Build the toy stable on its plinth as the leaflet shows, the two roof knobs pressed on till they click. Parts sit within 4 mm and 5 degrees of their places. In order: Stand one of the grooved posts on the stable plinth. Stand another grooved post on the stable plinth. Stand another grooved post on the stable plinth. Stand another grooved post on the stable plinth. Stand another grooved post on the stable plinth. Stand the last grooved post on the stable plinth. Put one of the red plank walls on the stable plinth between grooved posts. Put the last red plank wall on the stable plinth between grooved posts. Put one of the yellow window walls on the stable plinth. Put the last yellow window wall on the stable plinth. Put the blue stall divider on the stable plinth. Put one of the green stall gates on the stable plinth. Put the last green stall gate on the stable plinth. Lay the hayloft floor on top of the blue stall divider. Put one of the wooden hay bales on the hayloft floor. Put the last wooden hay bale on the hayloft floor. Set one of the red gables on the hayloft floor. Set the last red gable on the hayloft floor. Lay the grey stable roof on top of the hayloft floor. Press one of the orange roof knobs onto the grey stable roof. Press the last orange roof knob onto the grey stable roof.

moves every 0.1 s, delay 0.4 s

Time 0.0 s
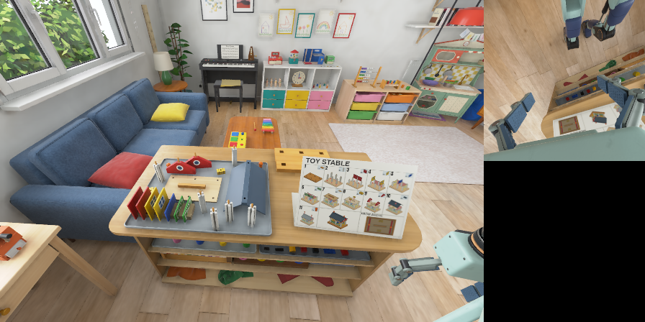C540 R605632290501600500403501522138e546508255

hold
R500497500
R500491500e500491500
R500483500e500482500
R500477500e499478499
R500475500e498479498
R500477500e499479499
R500479500e500479500
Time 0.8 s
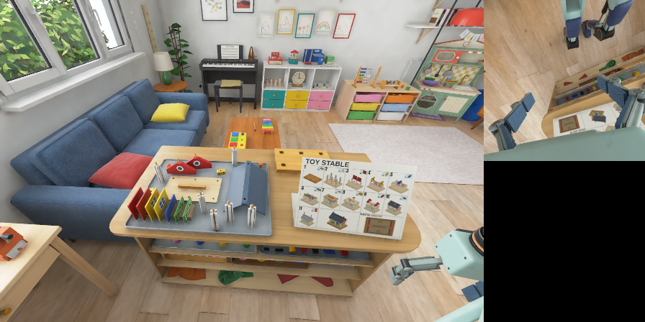C540 R605631290501600500403501522138e546509254

R500481500e501479501
R500487500e504480503
R500495500
hold
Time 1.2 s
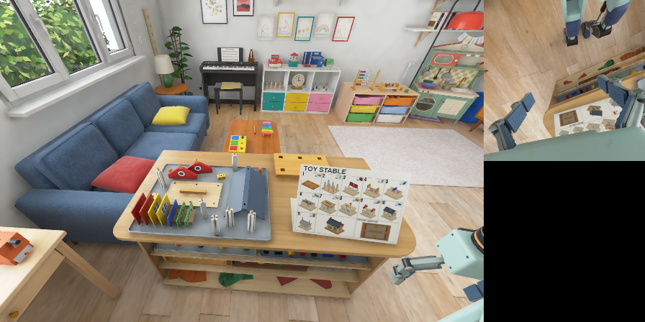C540 R605630290501600500403501522138e545509254

hold
hold
hold
B501499500
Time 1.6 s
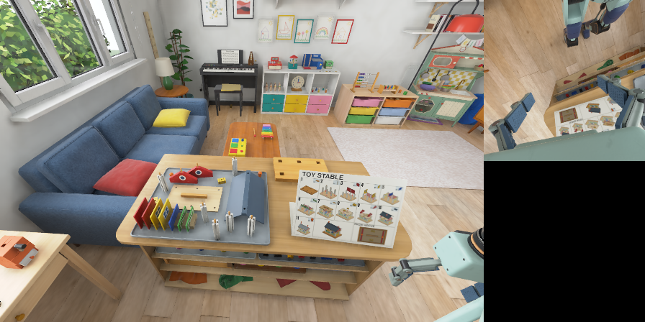C540 R605632290501600500403500522138e546508255

B507496503
B518490508
B530483514
B540478518
B547474521
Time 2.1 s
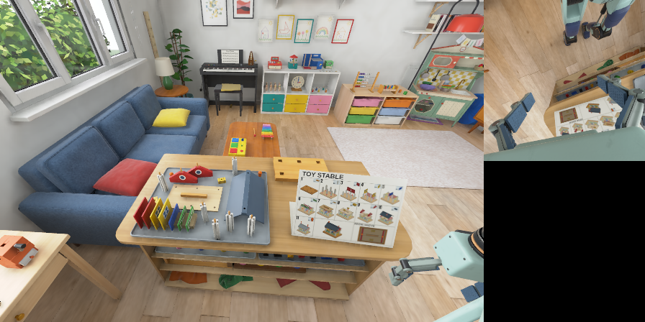C540 R605632290501600500403501522138e546508255

B552471523
B554470525
B553471524
B549474522
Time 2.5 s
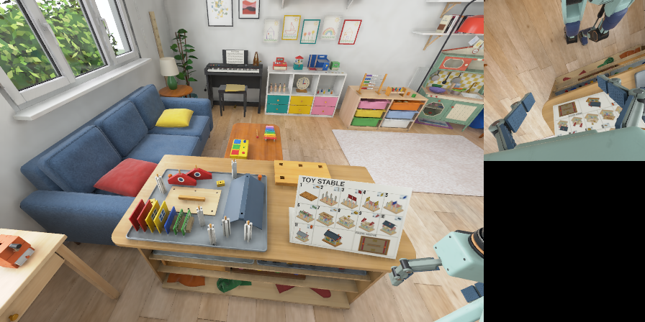C540 R605632290501600501403501522138e546508255

B542477519
B532482515
B521488510
B510495505
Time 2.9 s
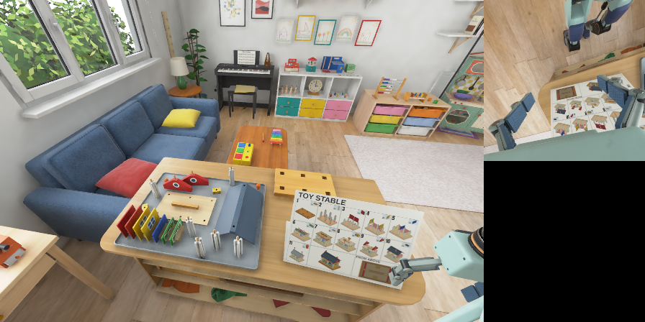C540 R605632290501600500403501522138e546508254

hold
hold
hold
hold
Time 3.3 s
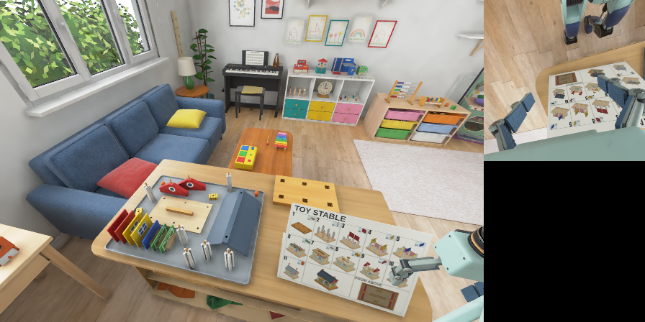C540 R605632290500600500403500522138e546508254

hold
hold
R499493500
R495485502500501500500
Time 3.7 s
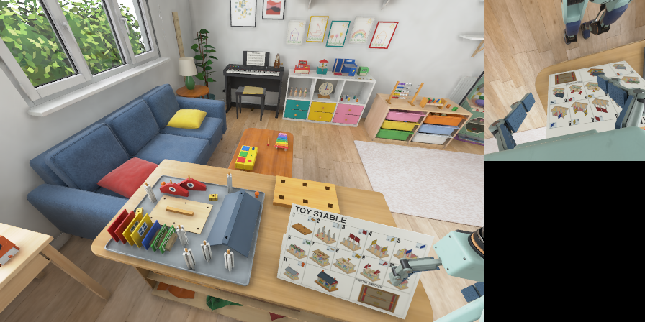C540 R605632290501600500403501522138e546508255

R482481506500503500500
R472483510500505500500
R479489507500504500500
hold
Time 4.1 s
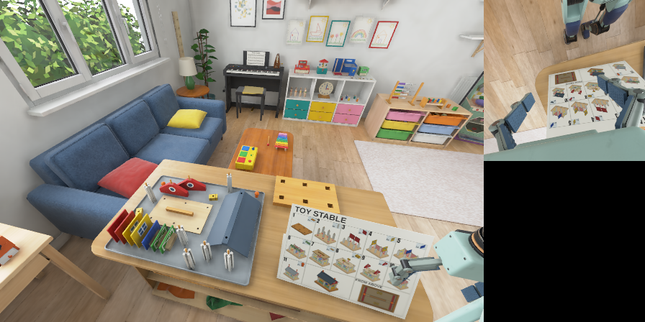C540 R605631290501600500403501522138e545508254

hold
Re505500497
hold
hold
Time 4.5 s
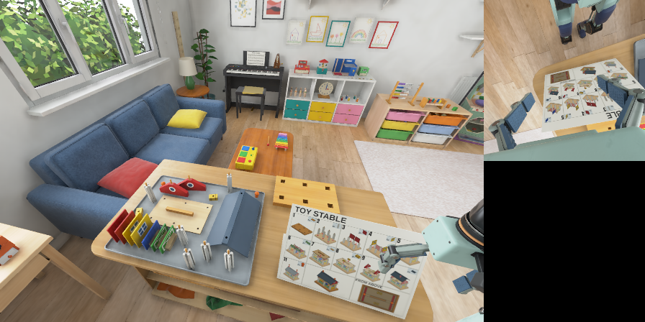C540 R597624293502600500404501528138e537507249

R500500500500500500460e503500497
R486502505500503500460e499500491
R465505512500506500460e494501485
R452508516499509500460e494501482
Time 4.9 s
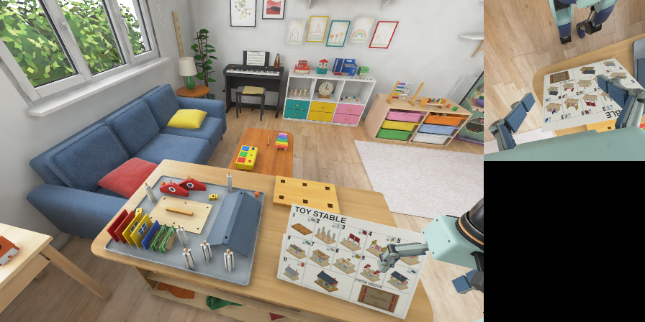C540 R596624293501600501404500528138e537507248

R448509517500509500460e497501486
R448510517500509500460
R448510517500510501460
R448511517500510501468
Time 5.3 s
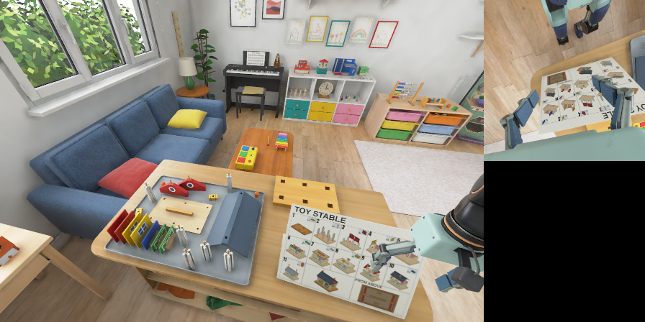C540 R589625296501600501405500532115e536507244

R448511518501510501500
R448511517501509501500
R448511517500509501500
R448511518500510502500
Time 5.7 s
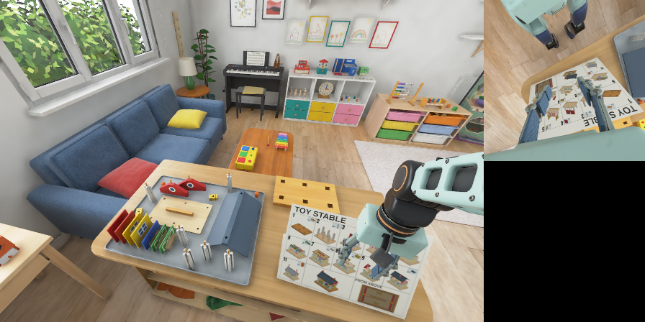C540 R567629303502600500411502546057e535507240

R448510519501510502500
R448510518501510501500
R449511518501509501500
R448511519501509502500
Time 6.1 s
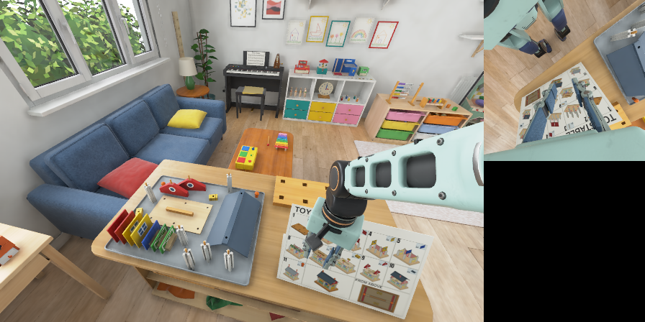C540 R544634311502600499418502558039e535507246

R448511518500510502500
R448513518500510501500
R449517518501509501500
R454523516501508501500
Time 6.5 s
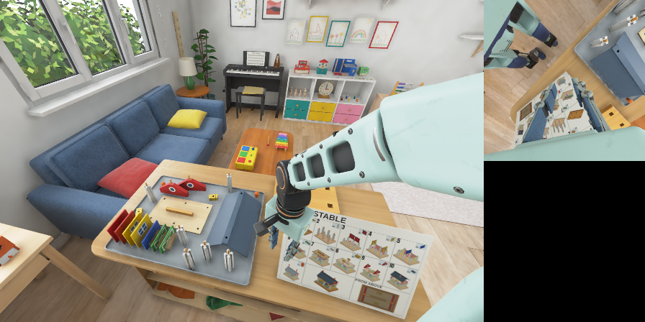C540 R522639319502600500428502569039e534508258

R460529513501507502500
R471533510501505502500
R484533506501503501500
R494527503
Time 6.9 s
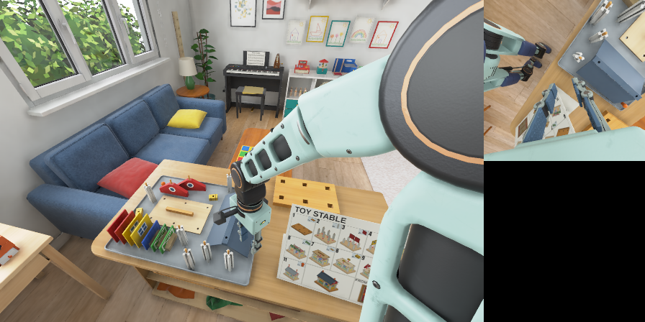C540 R500645326502600499439501579039e529511274

R498517502
R500509501
hold
hold
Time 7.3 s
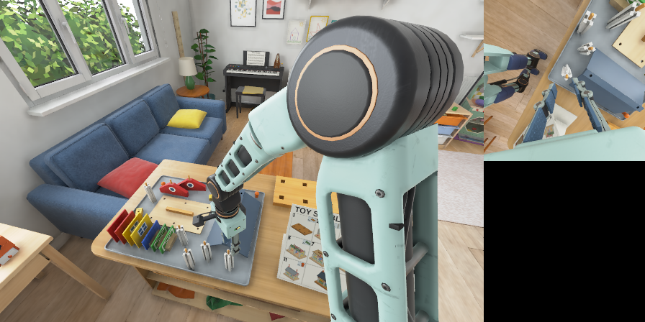C540 R487658331501600500445501584039e520519289

hold
hold
R500500500500498500500
R499501500500496500500
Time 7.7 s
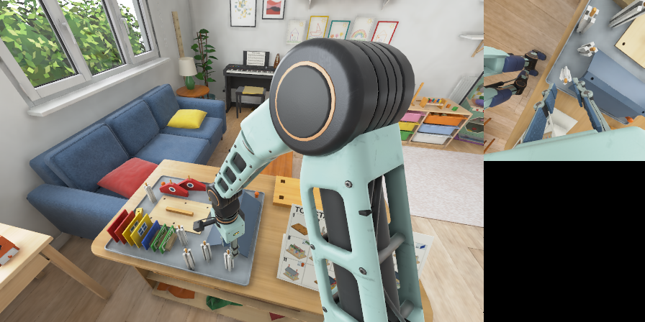C540 R486663331500600500445500584039e517521293

R498502500500492500500
R498503501500488500500
R498503501500487500500
R498503500499487500500
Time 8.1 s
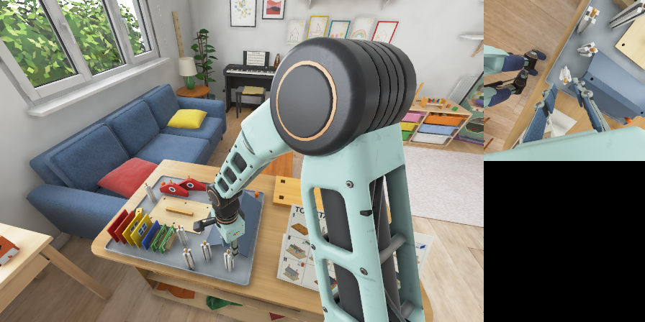C540 R486663331500600500443500582039e518521293

R498503500499488500500
R499504501500490500500
R499508500500493501500
R499513499500495500500
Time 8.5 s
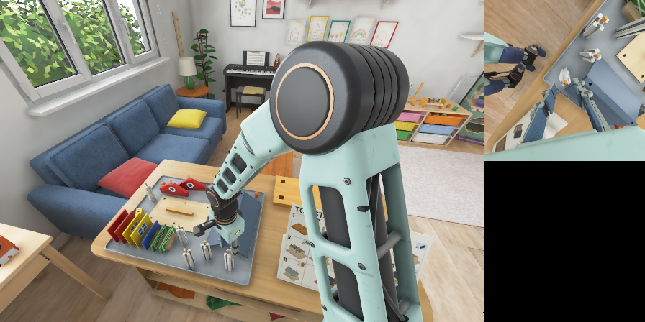C540 R485664331500600500430500572039e518522294

R500519500
R499522500
R500518500
R500511500
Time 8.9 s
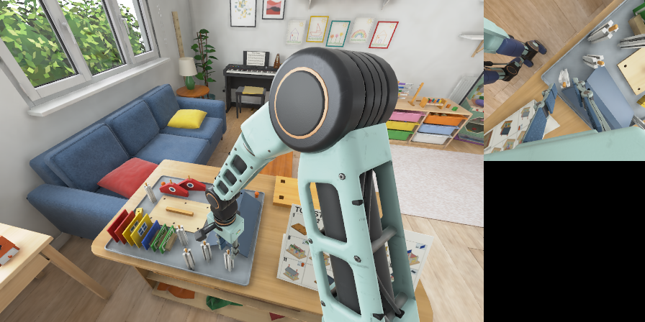C540 R485667331500600500421500562039e518523297

hold
R500501500
hold
R500500500500500500474
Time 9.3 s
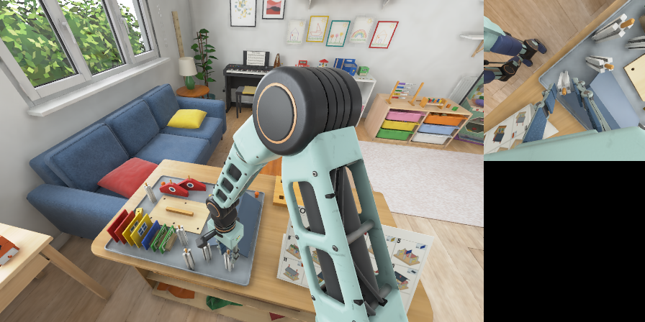C540 R484675331501600500420501561039e514528302

hold
hold
hold
hold
hold
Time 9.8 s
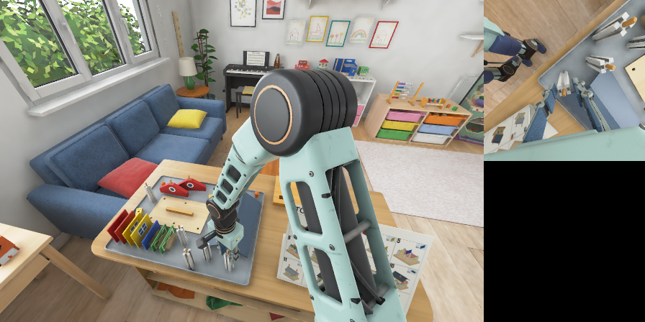C540 R484676332501600500421501561036e513529303

hold
hold
R500493500
R501484500
